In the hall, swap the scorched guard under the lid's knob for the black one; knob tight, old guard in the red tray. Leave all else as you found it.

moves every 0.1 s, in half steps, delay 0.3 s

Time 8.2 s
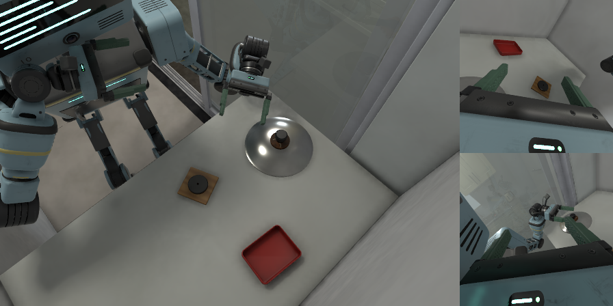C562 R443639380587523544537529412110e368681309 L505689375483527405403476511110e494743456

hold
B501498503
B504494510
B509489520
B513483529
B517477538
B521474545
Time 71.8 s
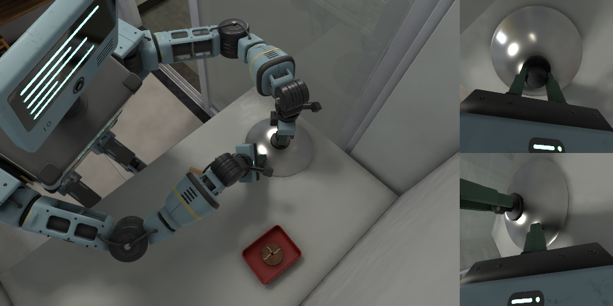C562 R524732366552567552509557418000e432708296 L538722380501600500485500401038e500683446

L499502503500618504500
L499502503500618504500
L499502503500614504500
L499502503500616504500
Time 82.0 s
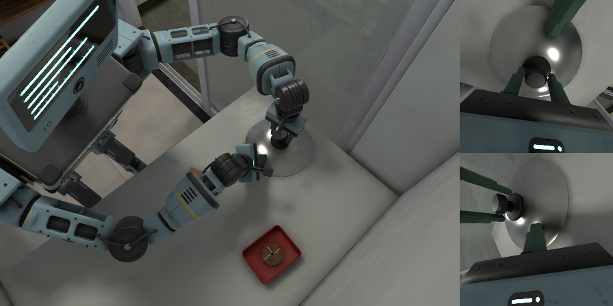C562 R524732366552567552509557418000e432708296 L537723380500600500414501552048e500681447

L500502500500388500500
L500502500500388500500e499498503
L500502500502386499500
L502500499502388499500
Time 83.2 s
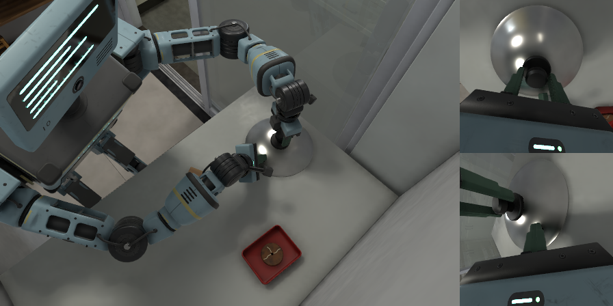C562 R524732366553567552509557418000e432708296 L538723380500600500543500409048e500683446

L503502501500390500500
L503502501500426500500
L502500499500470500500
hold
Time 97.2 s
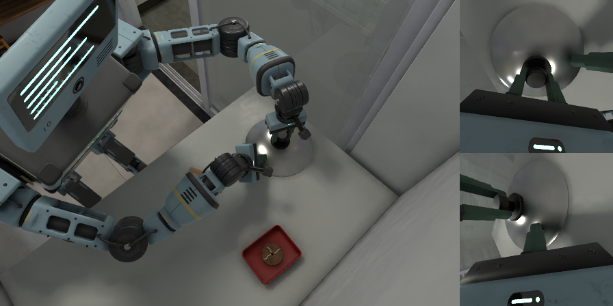C562 R524732366553567552509557418000e432708296 L538723380502600501402502479038e500682446

L503502501500572504500
L503502501500550504500
L503500501501538504500
L503500501501536504500
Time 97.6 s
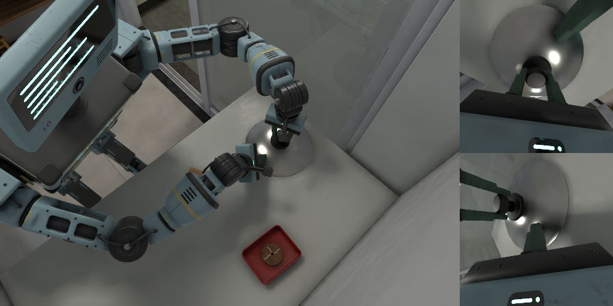C562 R524732366553567552509557418000e432708296 L538723380502600500414502550038e499682447

L503500501501536504500e501490497
L503500501501536504500
L503500501501536504500
L503500501501536502500
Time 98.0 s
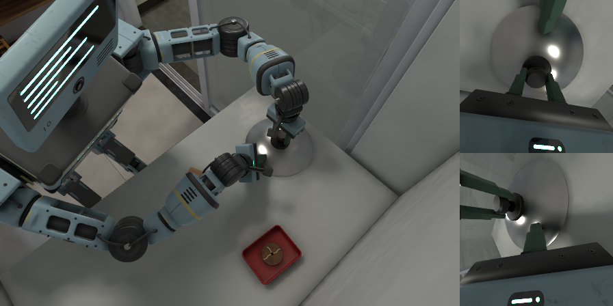C562 R524732366553567552509557418000e432708296 L538723380501600499435501576038e499682447

L503500501503536501500
L503500501503536501500
L501500502503538501500
L501500502503538501500
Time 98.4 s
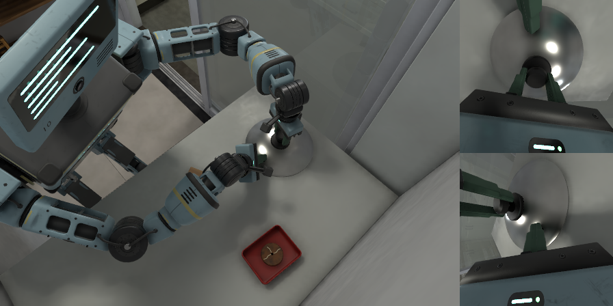C562 R524732366553567552509557418000e432708296 L538723380501600499459501591038e499681447

R499514498 L501500502503528501500
L500500500500492500500
hold
hold
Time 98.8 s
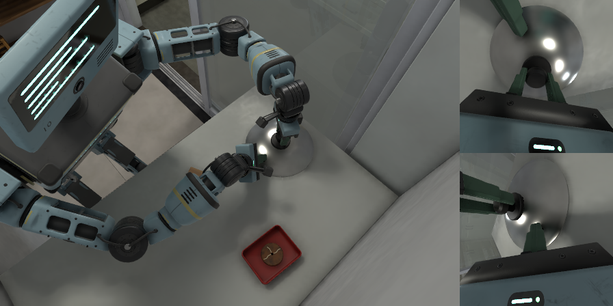C562 R524732366553567552509557418000e432708296 L538723380501600499484501599038e500681447

hold
hold
L504500499500496500516
hold
L502502499
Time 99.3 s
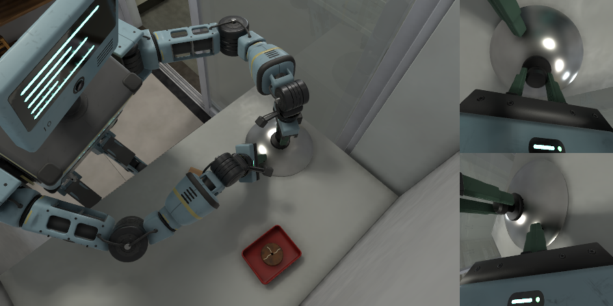C562 R524732366552567552509557418000e432708296 L538723380501600499482501598038e499681447

hold
R499510498 L500498500
R496496495 L502480499
R492474490499500503511 L500460500500498500500
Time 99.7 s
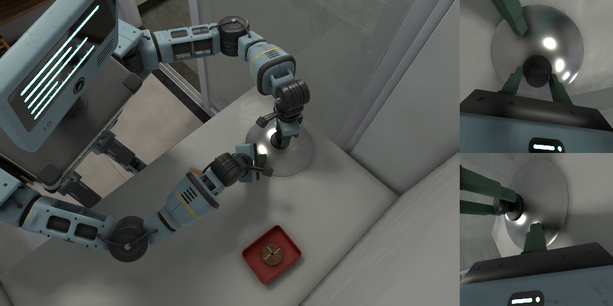C562 R524732366552567552509557418000e432708296 L538723380501600499481501598054e500681447

R488446485 L496436500499494498500
R482436481500500500525 L488422502495482491512
R480442482 L471422509489458483500
R482450481500500500523 L455432517484438474518
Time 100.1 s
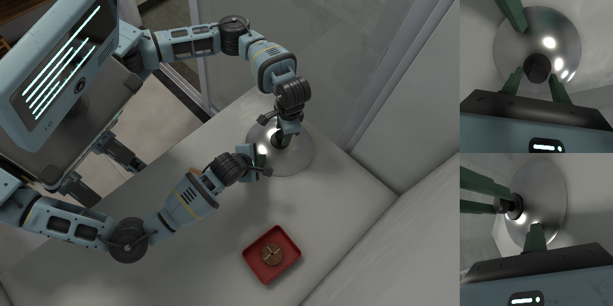C562 R523730365552568552508556418005e432707295 L538719380501600499480501598054e500679447

R481456484 L449448519479430472500
R483458483498500501519 L453464518478436476504
R486464486 L466476511481452484500
R488470485500500500508 L479486508486468490500
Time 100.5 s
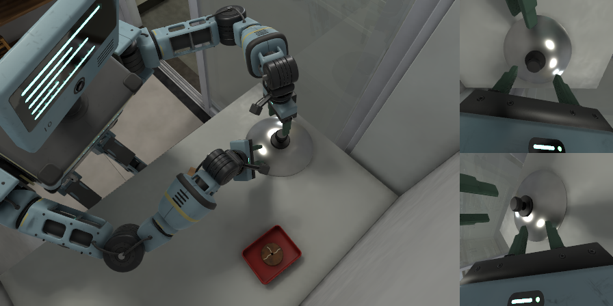C562 R520718362552568552509556418036e432703289 L533705382511599495459509591073e497674454

R489478489 L491494504492484497500
R493484494
hold
hold
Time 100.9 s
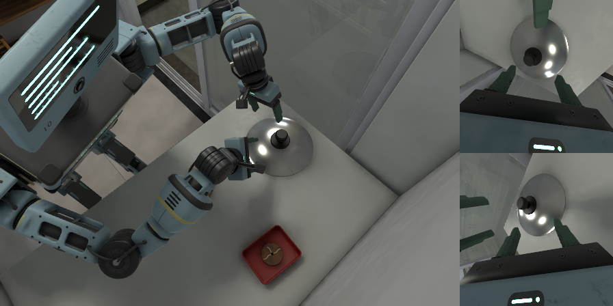C562 R516710358552568551509556417069e431700285 L525697385531594489429531564080e493674463

hold
hold
R500500500
L498500501
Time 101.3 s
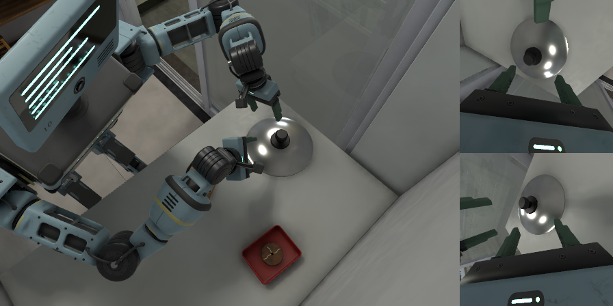C562 R515707357552568552509556418070e431699284 L524697385532594488427533560080e493674463

Le498492505
hold
hold
hold
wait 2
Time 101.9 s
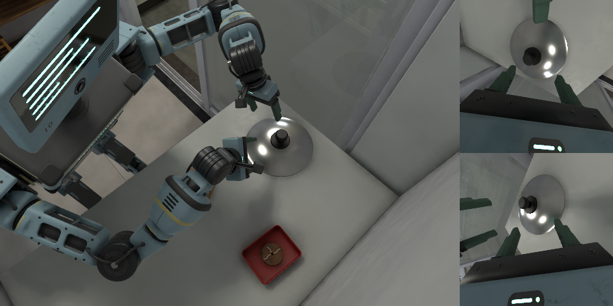C562 R515707357552568552509556418070e431699284 L524697386532594488427533560080e493673463

hold
hold
hold
hold
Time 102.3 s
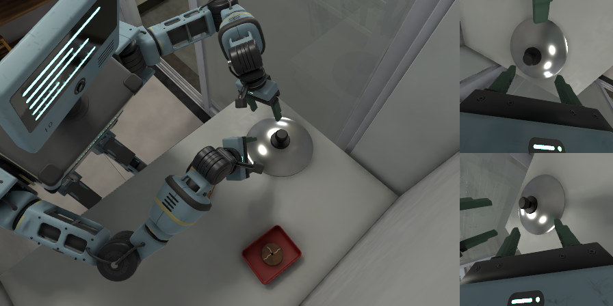C562 R515707357552568552509556418070e431699284 L524697385532594488427533560080e493673463

hold
hold
hold
hold
